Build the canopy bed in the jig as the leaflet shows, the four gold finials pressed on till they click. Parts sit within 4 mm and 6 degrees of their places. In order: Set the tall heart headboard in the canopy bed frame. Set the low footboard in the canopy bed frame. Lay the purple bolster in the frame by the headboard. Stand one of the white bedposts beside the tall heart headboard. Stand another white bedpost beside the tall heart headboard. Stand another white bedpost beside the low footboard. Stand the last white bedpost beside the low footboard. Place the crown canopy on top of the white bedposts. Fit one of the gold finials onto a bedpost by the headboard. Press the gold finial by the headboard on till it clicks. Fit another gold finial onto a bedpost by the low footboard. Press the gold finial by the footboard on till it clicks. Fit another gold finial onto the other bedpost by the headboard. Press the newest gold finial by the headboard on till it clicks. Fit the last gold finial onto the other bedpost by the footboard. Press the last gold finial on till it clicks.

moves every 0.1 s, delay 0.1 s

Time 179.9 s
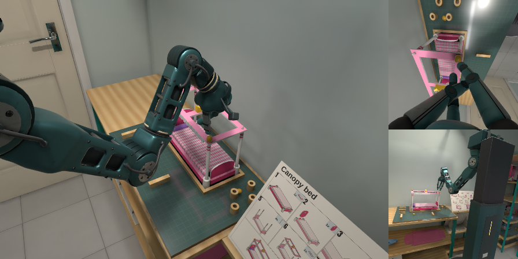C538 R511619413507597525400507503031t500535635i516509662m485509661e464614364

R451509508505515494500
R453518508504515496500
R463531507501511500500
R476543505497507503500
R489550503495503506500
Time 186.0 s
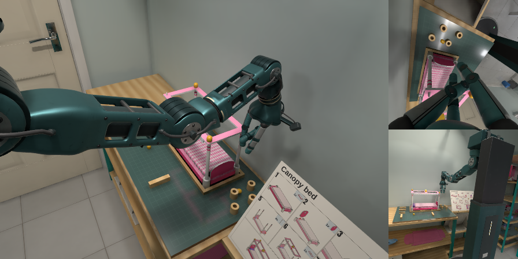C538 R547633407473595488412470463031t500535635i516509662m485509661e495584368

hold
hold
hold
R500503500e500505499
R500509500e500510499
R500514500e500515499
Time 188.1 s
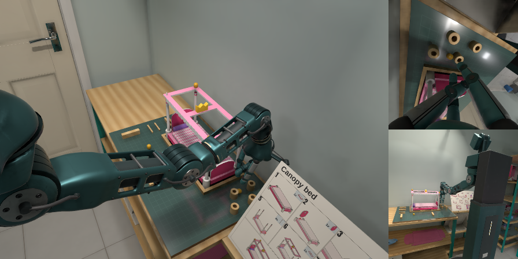C538 R547671407473596488412470463031t500535635i516509662m485509661e495623368

R500518500e500521500
R500513500e501517500
R500507500e500510500
hold
hold
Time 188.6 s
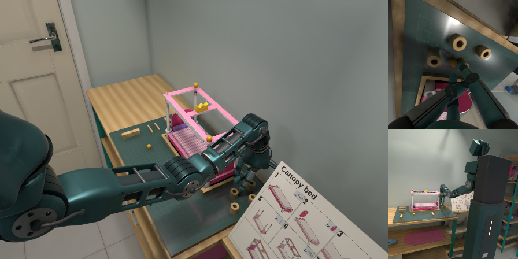C538 R547678407473596488412471463031t500535635i516509662m485509661e495630368

R501506499501501500500
R502511498
R502511498500501500500
R501508500
R500504500
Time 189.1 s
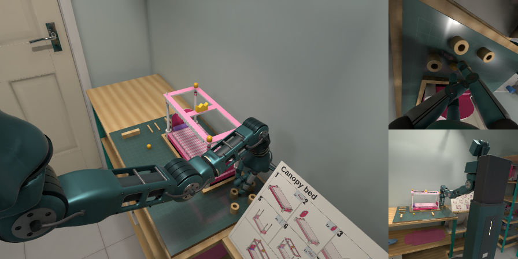C538 R547681407473596489411471464031t500535635i516509662m485509661e495631368

hold
hold
R500505501
R499509501
R499508500
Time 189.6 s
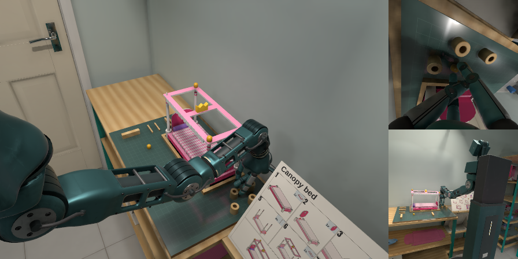C538 R547684407473596489411471464031t500535635i516509662m485509661e495631368

R500507500
R500506500
R500505500
R500505500
R500506500
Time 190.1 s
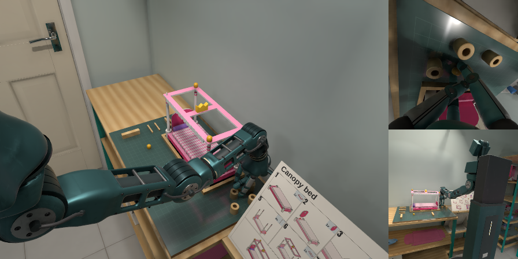C538 R547686407473596489411471464031t500535635i516509662m484509661e495631368

Rm501499500
Ri499499499
R500504500
R500501500i498499499
R501497500
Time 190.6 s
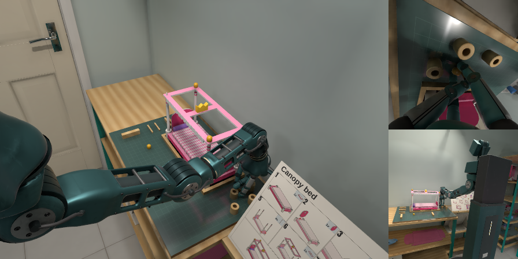C538 R547686407473596489411471464031t500535635i517510662m484509662e495631368

R502492501i497498499
R502486501500501500500i497498499
R501484500
R500482500500500500500i498499500
R500482500i498499500
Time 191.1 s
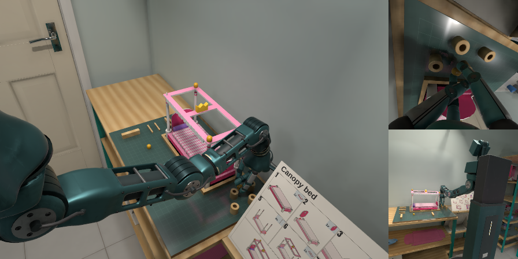C538 R548679407473596489411471465031t500535635i515509661m484509662e496629368

R500488500i497498499
R500496500i497499499
Rm502499500
Ri498499500
hold
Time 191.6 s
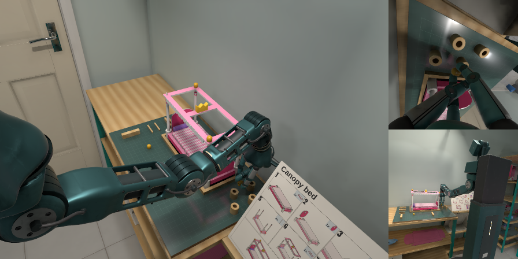C538 R548676408473596489411471465031t500535635i515508661m483510662e496628368

Ri499499500m505497498
Rm507496498
Ri499500500m506497498
Rm501499499
Rm499500500
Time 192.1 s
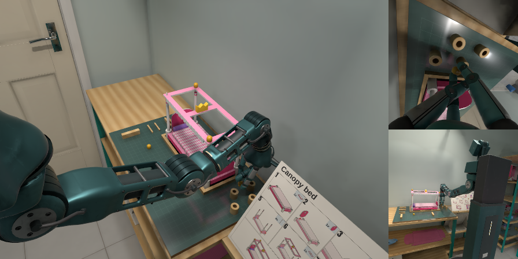C538 R548676408473596489411471465030t500535635i517510662m486508661e496628368

Ri499500500m499500500
hold
Ri499499499m500500499
Ri497498499
hold
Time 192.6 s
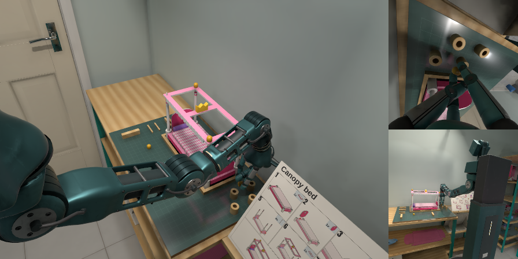C538 R548676408473596489411471465031t500535635i516509662m484509661e496628368

Ri498499499m502499499
Rm502499500
Rm501499500
hold
Rm502499500
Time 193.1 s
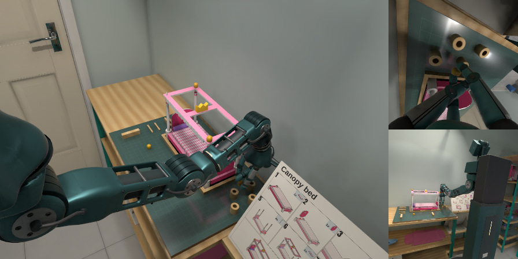C538 R548676408473596489411471465031t500535635i515509661m484509661e496628368

hold
R496499500500499499500
R490497499500497497500
R485495498500497496500
R483495497500497496500
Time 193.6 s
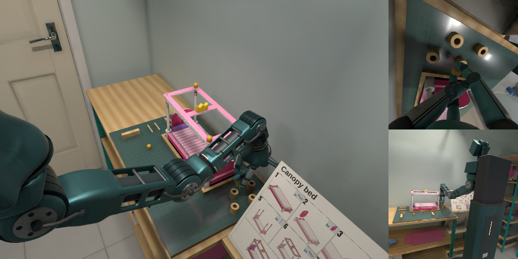C538 R544675407477597489411474462031t500535635i515509661m484509662e493634368

R482496494500498495500
R481496491501500495500
R480496490503502495500
R480497489503503495500
R480497487503503495500m502498500
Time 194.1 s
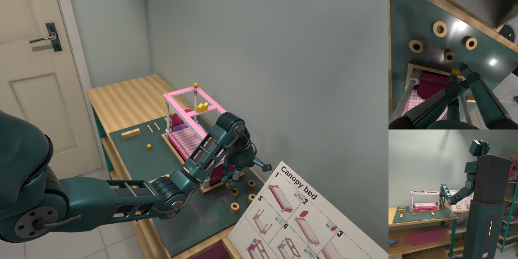C538 R534673403487599493409485462031t500535635i515509661m484509662e483648364

R480497486503504494500
R478497486503504494500m503498499
R475497485503504494500m505497498
R471498487504504493500m506496498
R467499489505504492500i498499500m501500500
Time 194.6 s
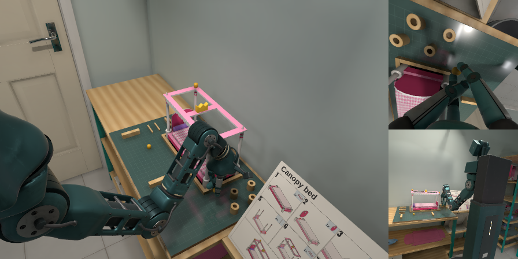C538 R521671395500600501405501468030t500535635i516509662m486508661e471661357

R462500495505502493500
R458502503504499495500
R457504512504496497500m503498499
R458505520504494498500
R458506526504492497500m503498498
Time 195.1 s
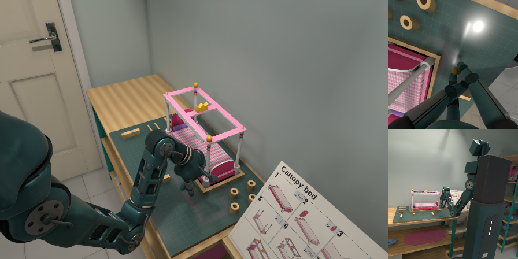C538 R499672399510599511407513466030t500535635i516509662m485508662e454669353

R458505529504490496500i499499500m502499499
R460504532504488495500m500500499
R462503534503487494500i497498499
R463502535504487493500i494497498
R464502536504487492500i494497498
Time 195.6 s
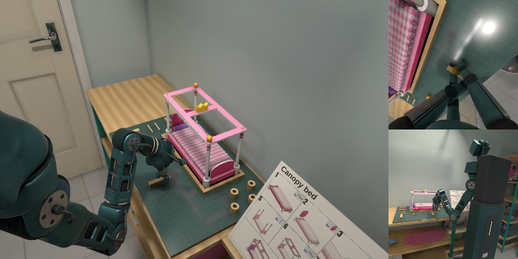C538 R477674417518596520419526448030t500535635i515509662m484509661e442672353

R464502536505486492500i498499499m500500501
R464501536506486492500i500500499m500500501
R464501535506486493500i501501500m501499500
R465501536506486494500m504498499
R465502536507486494500i499500500
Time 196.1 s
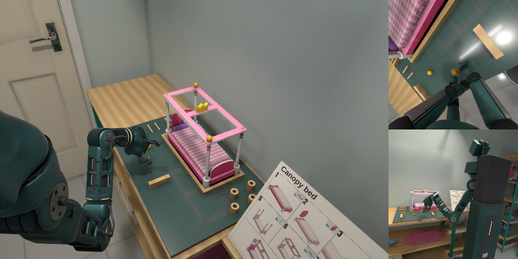C538 R457675437525591535440542432031t500535635i515509661m483510662e433671354

R465502536507486494500i499500500m503498499
R465501536508486494500
R465501536508486494500
R467502534508486495500
R469502533508487496500
